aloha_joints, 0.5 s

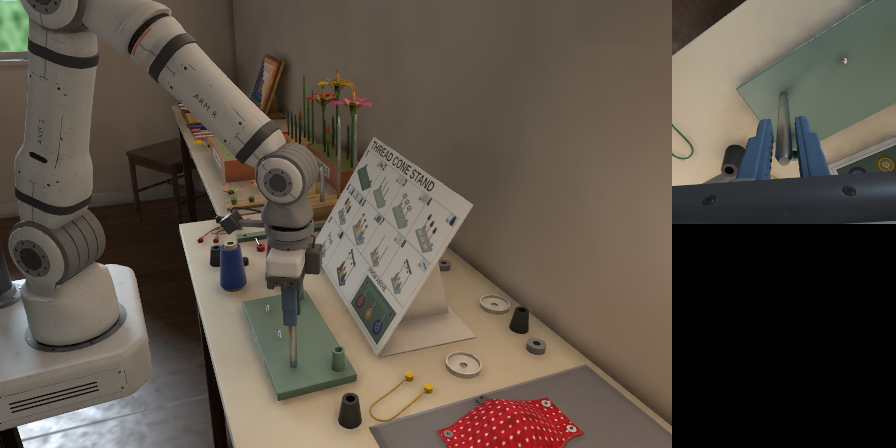R joints 39 11 122 0 47 171, 377 -259 121, 0 0 -100, 50 87 0, 19. Torso joints 393. Base. Camera 159 -901 576, 38 83 -41, 91 -41 1
[0.687, 0.192, 2.130, 0.002, 0.823, 2.977, 0.17, 0.393, 0.000, 0.000, 0.000]

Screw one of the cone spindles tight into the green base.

[0.688, 0.197, 2.123, 0.005, 0.833, 2.070, 0.17, 0.393, 0.000, 0.000, 0.000]
